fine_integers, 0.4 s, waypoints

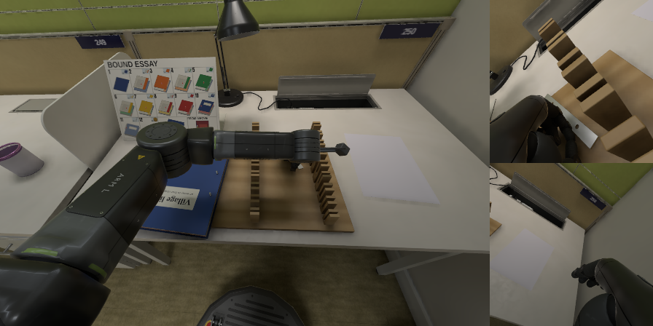R 371 -479 383, 0 0 -100, 100 0 0, 96, tips 15 -12 123, 21 106 124, 4 106 125, -13 107 122, -28 104 102. L 581 -37 10, 0 1 -100, -98 -17 0, 0, tips 18 -39 106, 19 -51 107, 6 -43 69, -10 -41 61, -21 -40 55. Base. Head 13 40. Camera 164 16 498, 62 17 -76, 22 -98 -4
37051,-47892,38346,-22210,-22195,-48,9600,1494,-1204,12306,2112,10565,12424,394,10633,12532,-1255,10668,12163,-2816,10436,10223,58128,-3700,978,-24019,20168,85,0,1752,-3917,10587,1948,-5099,10729,633,-4341,6871,-966,-4088,6093,-2132,-4019,5488,0,0,0,2224,6935

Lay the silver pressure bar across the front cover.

37023,-47863,38383,-22223,-22209,-52,9600,1492,-1200,12307,2112,10562,12425,393,10631,12533,-1256,10666,12164,-2816,10434,10224,58022,-3691,3111,-24028,20219,-5,63,1751,-3518,10590,1844,-5840,10743,634,-4341,7388,-962,-3981,6492,-2137,-3819,5804,-6,20,3,2239,6941
